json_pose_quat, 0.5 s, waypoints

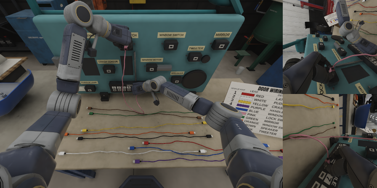R 652 20 137, 70 -1 -72, -16 97 -17, 0, tips 25 42 121, 15 65 126, 7 45 63, -10 43 56, -22 42 51. L 652 79 448, 68 -2 -73, 4 100 1, 3, tips 17 -35 124, 16 -60 125, 7 -45 62, -10 -43 56, -22 -41 51. Base. Head 0 48. Camera 106 1 711, 67 0 -74, 0 -100 0
{"right": {"position": [0.652, 0.020, 0.137], "rotation": [0.374, -0.109, 0.920, -0.050], "gripper": 0.000, "thumb": [0.025, 0.042, 0.121], "index": [0.015, 0.065, 0.126], "middle": [0.007, 0.045, 0.063], "ring": [-0.010, 0.043, 0.056], "little": [-0.022, 0.042, 0.051]}, "left": {"position": [0.652, 0.079, 0.448], "rotation": [0.369, 0.022, 0.929, -0.004], "gripper": 0.003, "thumb": [0.017, -0.035, 0.124], "index": [0.016, -0.060, 0.125], "middle": [0.007, -0.045, 0.062], "ring": [-0.010, -0.043, 0.056], "little": [-0.022, -0.041, 0.051]}, "base": [0.000, 0.000, 0.000], "head": [0.001, 0.838]}

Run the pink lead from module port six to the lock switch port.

{"right": {"position": [0.664, 0.012, 0.135], "rotation": [0.379, -0.096, 0.920, -0.037], "thumb": [0.019, 0.062, 0.112], "index": [0.021, 0.031, 0.110], "middle": [0.007, 0.044, 0.063], "ring": [-0.010, 0.044, 0.056]}, "left": {"position": [0.660, 0.082, 0.445], "rotation": [0.368, 0.018, 0.930, 0.001], "gripper": 0.000, "thumb": [0.017, -0.063, 0.112], "index": [0.022, -0.030, 0.111], "little": [-0.021, -0.041, 0.052]}, "base": [0.000, 0.000, 0.001], "head": [0.004, 0.837]}
